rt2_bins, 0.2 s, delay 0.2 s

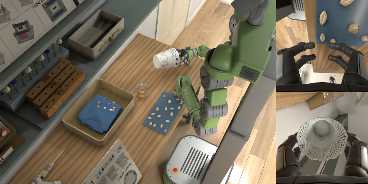R 437 -246 161, 57 81 14, -80 51 32, 112, tips 19 -65 147, 18 64 147, -18 64 147, -18 -62 147. L 264 -77 36, 2 -34 -94, 100 7 0, 32, tips 18 24 130, 18 -24 130, -18 -24 131, -18 24 130. Base. Camera -22 1138 1606, 28 -55 -78, -87 -49 3

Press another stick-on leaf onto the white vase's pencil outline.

0 128 128 128 128 128 128 59 128 128 128 128 128 128 128 128 128 128 128 128 130 129 120 128 128 129 209 128 127 128 128 130 128 128 130 128 128 127 128 128 128 128
